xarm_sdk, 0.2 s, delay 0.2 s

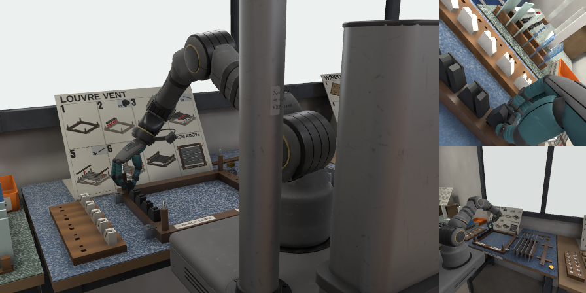R 542 140 51, 1 1 -100, -4 100 1, 11, tips 13 27 104, 18 51 105, 4 51 105. Base. Camera -446 440 421, 83 -49 -26, -51 -86 -1
arm.set_servo_cartesian([541.9, 140.3, 51.2, 179.3, 0.4, -177.9])
arm.set_gripper_position(115)
arm.move_thumb(13.5, 27.4, 103.8)
arm.move_index(17.9, 51.0, 104.8)
arm.move_middle(3.8, 50.7, 105.4)
base.move(0.0, 0.0, 0.0)

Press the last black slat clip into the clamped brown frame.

arm.set_servo_cartesian([541.8, 140.1, 37.0, 179.0, 0.4, -177.1])
arm.set_gripper_position(0)
arm.move_thumb(14.4, 42.0, 98.8)
arm.move_index(17.4, 41.9, 101.7)
arm.move_middle(4.0, 44.5, 103.0)
base.move(0.1, 0.3, 0.0)
